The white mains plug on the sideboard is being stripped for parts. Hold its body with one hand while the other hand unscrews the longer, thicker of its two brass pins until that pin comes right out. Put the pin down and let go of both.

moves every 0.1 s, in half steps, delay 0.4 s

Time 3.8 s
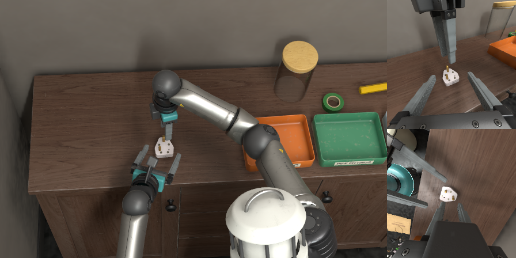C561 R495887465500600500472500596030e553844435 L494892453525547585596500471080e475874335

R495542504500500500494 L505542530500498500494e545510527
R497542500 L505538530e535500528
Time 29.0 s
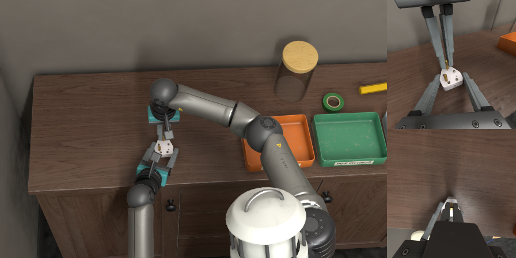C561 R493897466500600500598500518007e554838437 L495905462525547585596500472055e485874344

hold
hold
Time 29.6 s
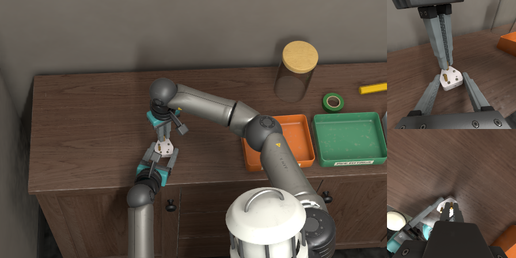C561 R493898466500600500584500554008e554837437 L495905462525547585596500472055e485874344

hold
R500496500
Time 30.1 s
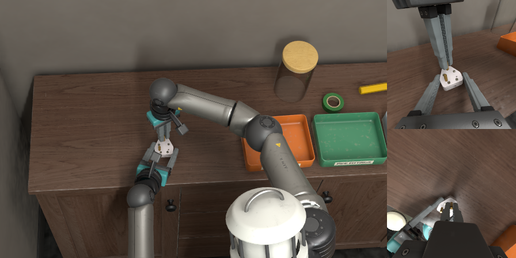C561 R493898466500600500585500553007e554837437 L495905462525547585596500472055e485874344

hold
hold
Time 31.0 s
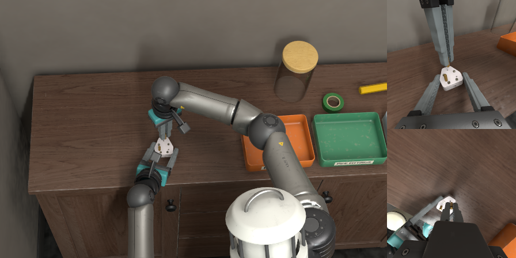C561 R494894467499600502585500553007e556836438 L495905462525547585596500472055e485874344

R540510513526502517500
R536518511527502519500
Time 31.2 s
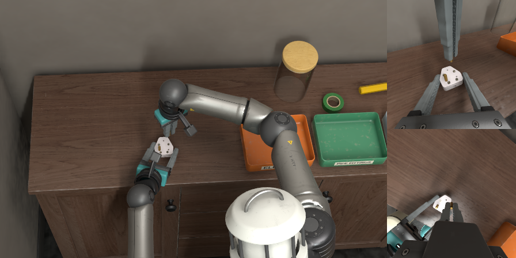C561 R498893468495599511585499552007e565836439 L495905462525547585596500472055e485874344

R532524509529502517500
R525526507526502514500
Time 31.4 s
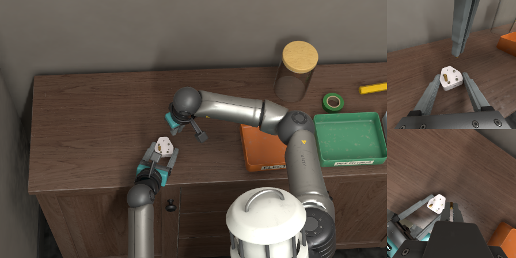C561 R503892469488597522586499551007e575836440 L495905462525547585596500472055e485874344

R518526505519502513500
R510526502511500509500
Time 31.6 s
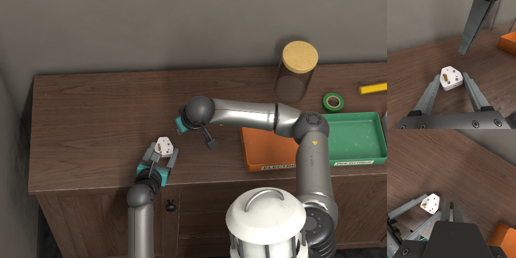C561 R507893471482593532586499550007e584836439 L495905462525547585596500472055e485874344

R506522500
R501512502
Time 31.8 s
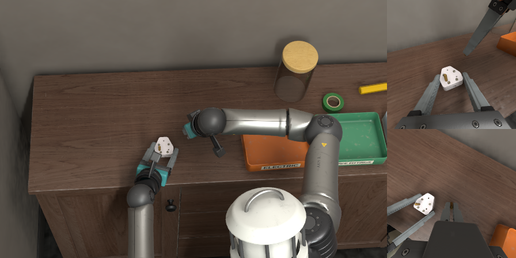C561 R511896472477588542587499550007e591836437 L495905462525547585596500472055e485874344

hold
R500500500
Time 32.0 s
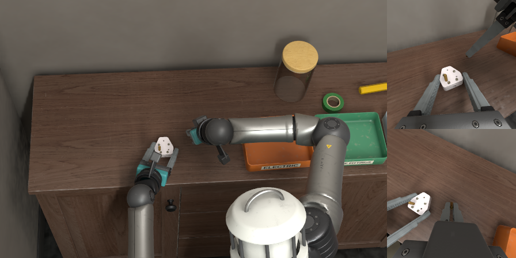C561 R513899473473583548587500549007e595837436 L495905462525547585596500472055e485874344

hold
R500500500
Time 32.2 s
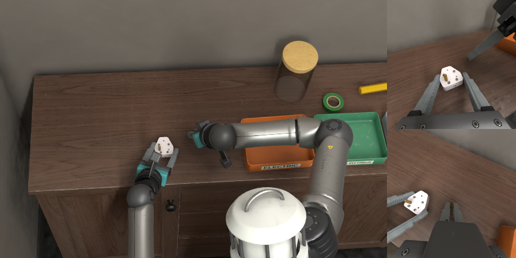C561 R513901473471582550587500549007e596838435 L495905462525547585596500472055e485874344

R500506500
R500510500
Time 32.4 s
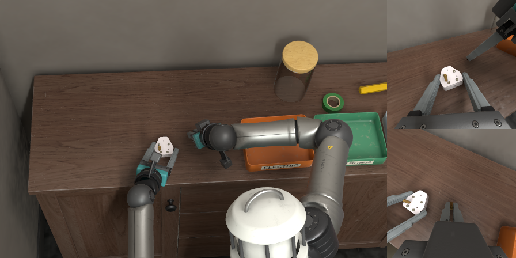C561 R513902473471582550587500549007e596838435 L495905462525547585596500472055e485874344

R500512500502500499500
R500512500
R500500500500500500500
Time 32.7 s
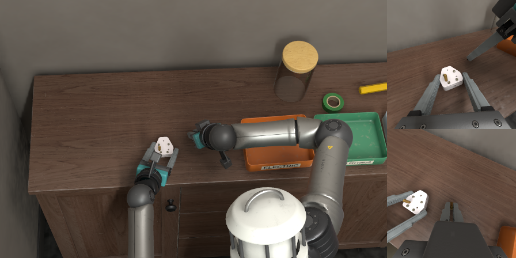C561 R513902473471582550587500549007e596838435 L495905462525547585596500472055e485874344

hold
hold
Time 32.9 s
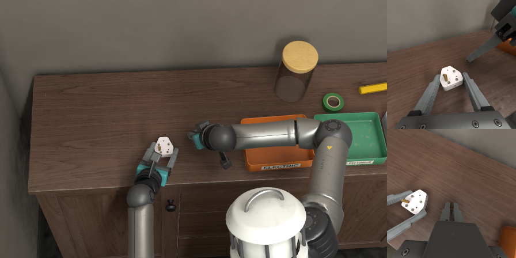C561 R513903473471582550587500549007e596838435 L495905462525547585596500472055e485874344

hold
hold
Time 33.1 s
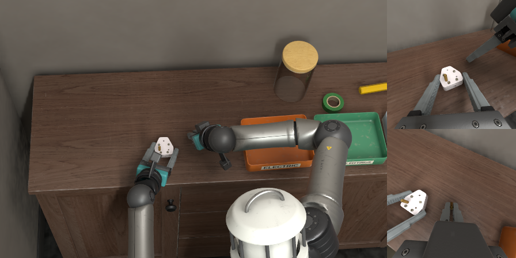C561 R513903473472581551587500549007e595839435 L495904462525547585596500472055e485874344

hold
R500500500500500500511 L500500500500500500513
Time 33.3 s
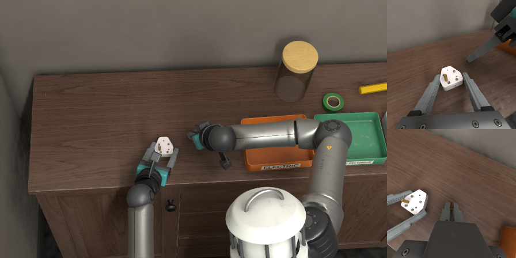C561 R513903473471582550587500549007e596838435 L495905462525547585596500472055e485874344

hold
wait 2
R500500500500500500508 L500500500500500500512
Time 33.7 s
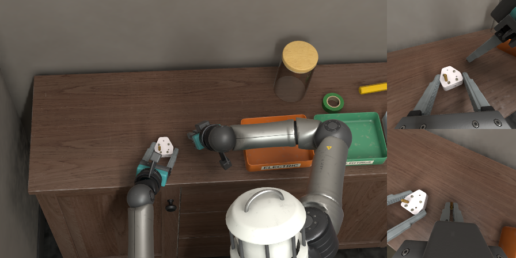C561 R513903473472582550587500549007e596838435 L495905462525547585596500472055e485874344

R503490497 L498492494
R505476496500500500516 L495480486
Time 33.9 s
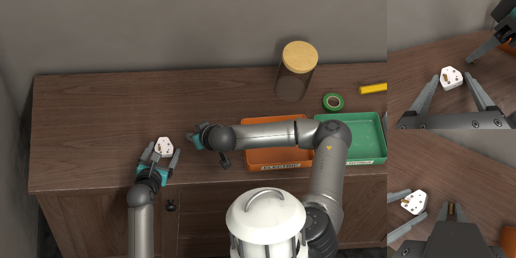C561 R513903473472582550587500549018e596838435 L495905462525547585596500472068e485874344

R508458493497500497500 L493466474496500501500
R513448491492500494528 L491458468491500502500
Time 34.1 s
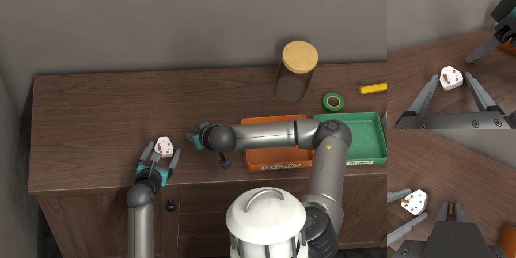C561 R513903473472582550587500549022e596838435 L495905462525547585596500472072e485874344

R521444490488500492500 L491452465487500503500e492504488
R523442490486500493530 L491452465486500505500e507508496
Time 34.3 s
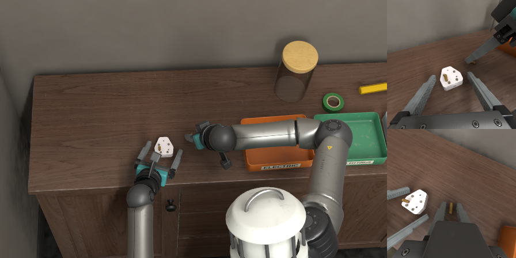C561 R514902472472582550587500549030e596838435 L495903462525547585596500472080e485874343

R522450492488500495500 L491458468487500503500e513506502
R519460494490500495500 L492464475489500502500e512502505
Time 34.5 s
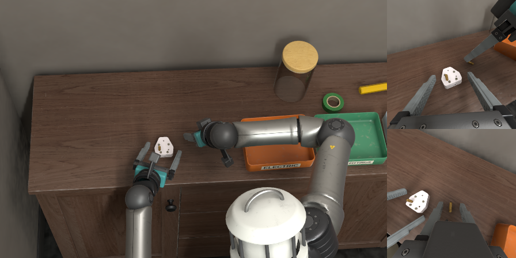C561 R514897472473583549587500549046e597836435 L494899458525549584596500472080e483875341

R513476497493500495500 L495478486e511500506
hold
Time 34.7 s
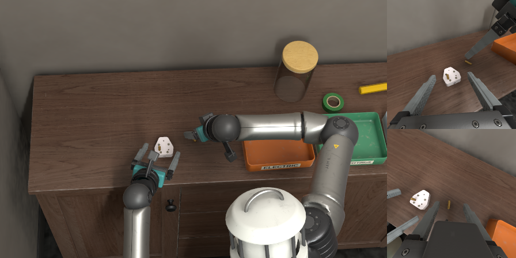C561 R517891470475586545587500549064e598834435 L493894455524553581596500472080e482876340

hold
L500500500
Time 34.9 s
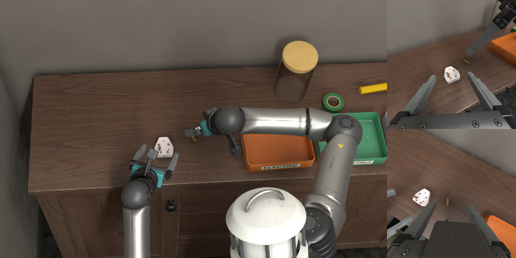C561 R519886469476588541587500549080e600831435 L492890451523557579596500472080e483877340

hold
hold
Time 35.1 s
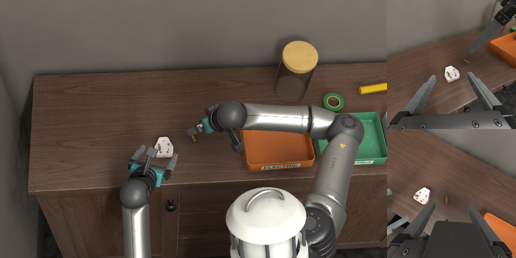C561 R521883469478589539587500549080e601830435 L492888450523559578596500472080e484876340

hold
hold
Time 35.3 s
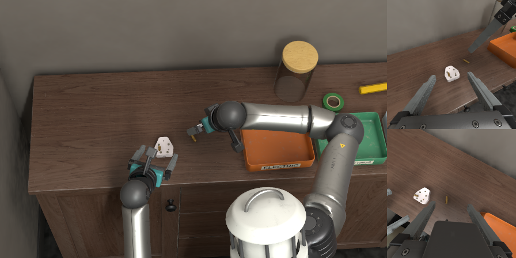C561 R520883469478589539587500549080e601830435 L492888450523559578596500472080e485877340

hold
hold
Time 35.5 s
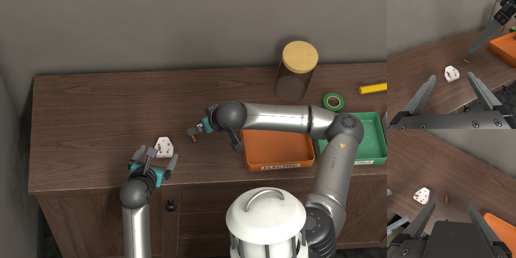C561 R521883469478589539587500549080e600830435 L492888450523559578596500472080e485877340

hold
hold
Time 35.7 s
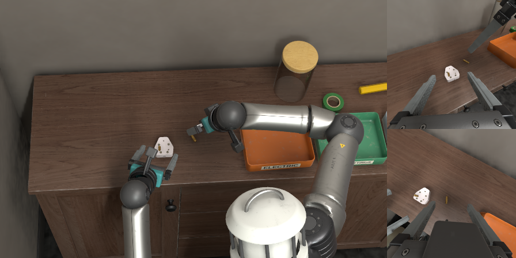C561 R520884469478589539587500549080e600830435 L492888450523559578596500472080e485877340

hold
hold
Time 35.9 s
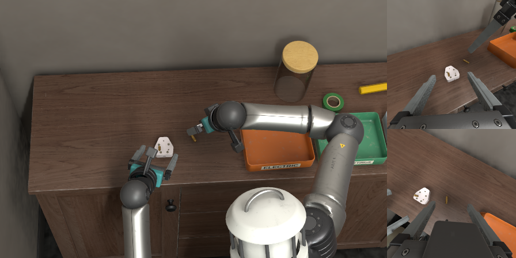C561 R520884469478589539587500549080e600830435 L492888450523559578596500472080e485877340

done
